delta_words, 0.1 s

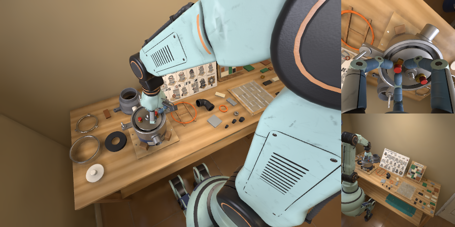R -65 473 309, -1 100 0, -90 -1 -44, 27, tips 0 -21 132, 20 11 132, -18 10 132. Base. Camera 637, 0 83 55, 100 0 0

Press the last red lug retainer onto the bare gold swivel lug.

R up 11 close 1t500500500i498499500m500500500 B500500500
